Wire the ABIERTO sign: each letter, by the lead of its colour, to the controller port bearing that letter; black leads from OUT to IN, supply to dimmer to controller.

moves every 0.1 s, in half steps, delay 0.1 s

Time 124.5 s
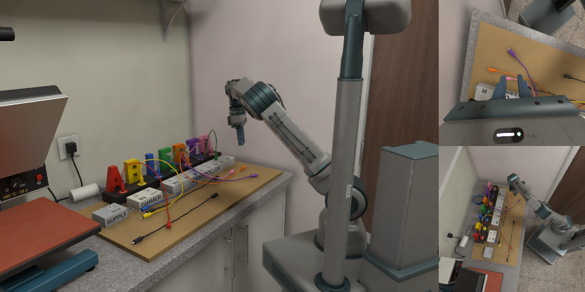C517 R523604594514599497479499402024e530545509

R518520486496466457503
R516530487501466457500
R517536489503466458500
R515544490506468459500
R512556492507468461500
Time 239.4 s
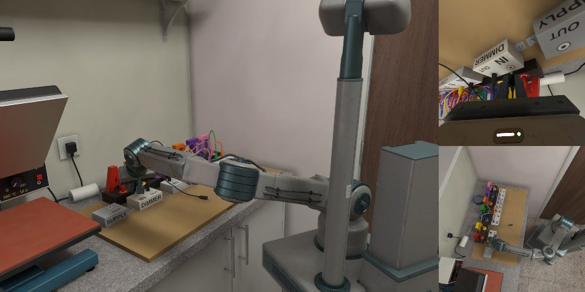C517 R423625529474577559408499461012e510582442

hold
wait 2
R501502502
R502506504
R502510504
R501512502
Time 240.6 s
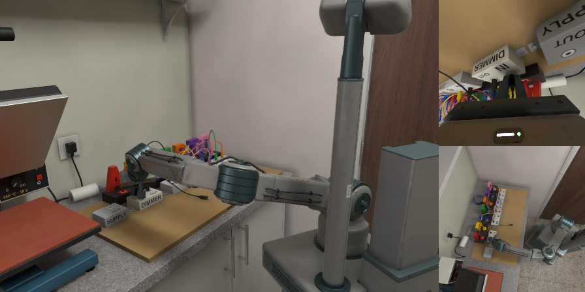C517 R423629529473577558408498461012e509583442

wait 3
R502522499
R502530499495502496500
R502530499
R502530499494500496500
hold
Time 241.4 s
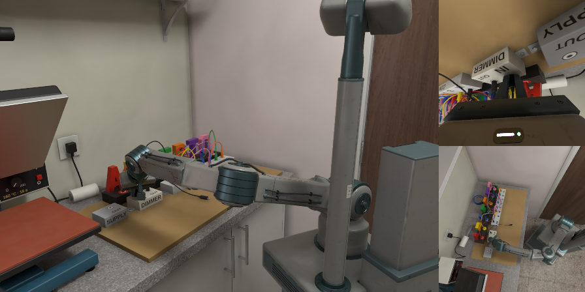C517 R423630529474576559408498461012e509584442

R502528499
R502520499
R502508499496502497500
R501502502499502498500
R501496502
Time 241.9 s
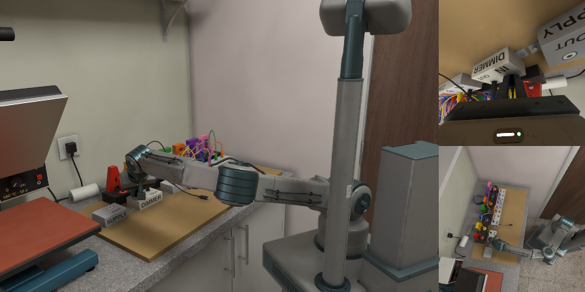C517 R423630529474577558408498461012e509584442

hold
hold
R501496502503500501510
R501496502503500501508
R502498499500500500500
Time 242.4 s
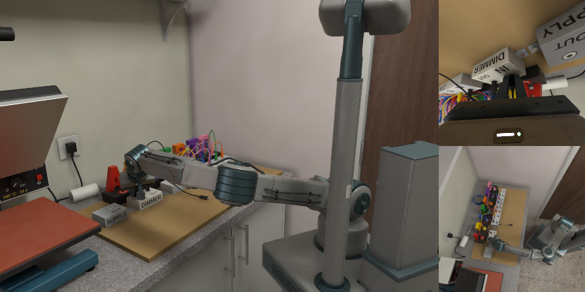C517 R423630529475577558408499462012e509584442

hold
R505490493
R512470480500498500500
R525446465497496499500
R539426453491494496500
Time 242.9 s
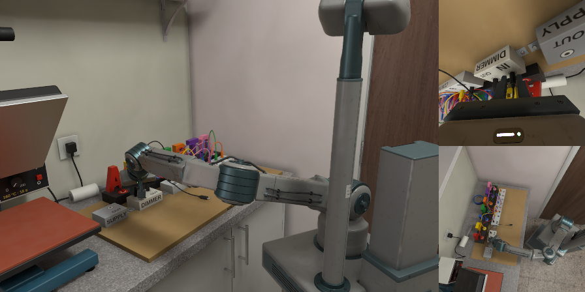C517 R424628529475577559408499461020e511582440

R556422456482490491500
R570426469472484485500e547406509
R574440487465480480500e539406536
R573458503460478475500e529416561
R571474516459476472500
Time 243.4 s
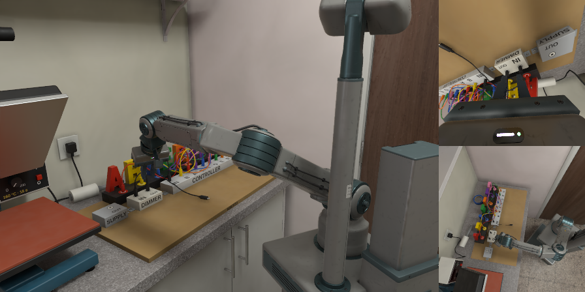C517 R440607518476589539413499450020e522560440

R568484524459474472500
R564490528460476469503
R562498533463476467500
R558508538464474465500
R556516539466474464500
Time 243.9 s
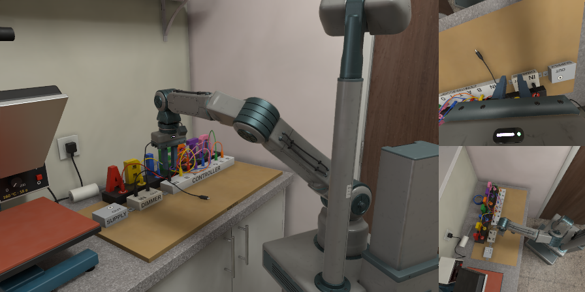C517 R456603523495600505425499433023e523549463

R555526542468476463500
R552536541469476462500
R550550540474478462503
R544566538476478463500
R534574532481482467500
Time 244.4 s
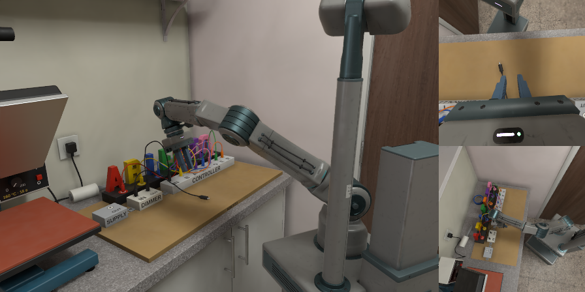C517 R472611535534591477445499416026e513559485

R524574526485486476500
R517564516492490484500
R512548510495494491500
R505530504498498496500
hold
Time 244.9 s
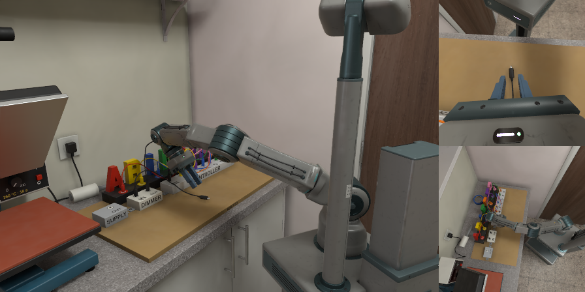C517 R478629541555579472456499410026e506574493

hold
hold
hold
hold
R514506493500500500493
R527516486
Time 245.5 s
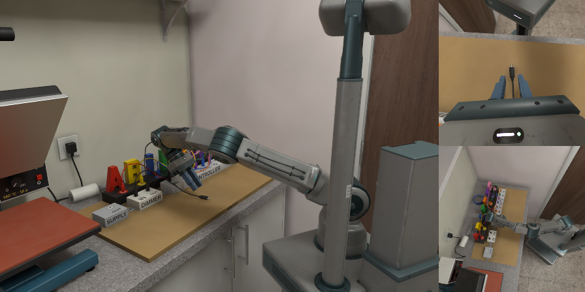C517 R478630542555579472456499410026e505575494

R527524486
R521532492
R512532496
R505524497
R502514499
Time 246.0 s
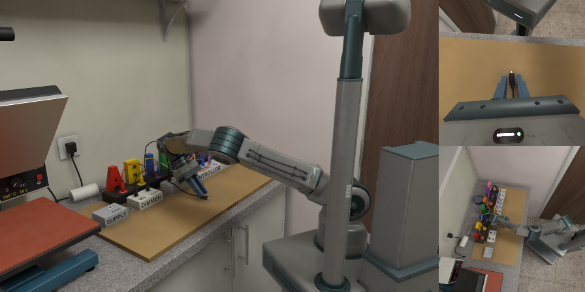C517 R484636539555578472456499410019e505573488

R500506500
hold
R500500500500500500481
hold
hold
